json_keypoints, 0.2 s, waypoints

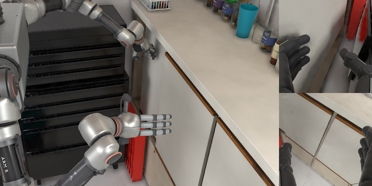R 524 -296 1200, 80 48 -36, 60 -71 37, 126, tips 0 -75 145, 23 74 147, 0 74 147, -23 74 147. L 715 541 961, 37 29 -88, -92 0 -39, 56, tips 0 36 145, 23 -37 147, 0 -38 147, -23 -38 147. Base. Camera 274 -1145 1930, 20 79 -57, 98 -20 6
{"right": {"points": [427.9, -353.8, 1243.1, 479.8, -243.8, 1172.9, 567.3, -347.6, 1226.8], "thumb": [0.0, -75.3, 145.1], "index": [23.0, 73.6, 146.7], "middle": [0.0, 73.6, 146.7], "ring": [-23.0, 73.6, 146.7]}, "left": {"points": [670.6, 505.4, 1066.7, 679.9, 540.8, 946.4, 749.6, 540.9, 975.5], "thumb": [0.0, 35.7, 144.9], "index": [23.0, -36.9, 147.2], "middle": [0.0, -37.5, 146.8], "ring": [-23.0, -38.3, 146.7]}, "base": [0.0, 0.0, 0.000]}

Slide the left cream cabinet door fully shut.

{"right": {"points": [429.1, -353.4, 1242.7, 480.9, -243.4, 1172.3, 568.5, -347.2, 1226.3]}, "left": {"points": [672.1, 464.1, 1062.5, 690.6, 485.5, 940.3, 756.0, 488.5, 972.5], "thumb": [0.0, 35.2, 144.8], "index": [23.0, -35.6, 147.1], "middle": [0.0, -34.8, 146.7], "ring": [-23.0, -35.1, 146.6]}, "base": [-0.1, 0.0, 0.000]}
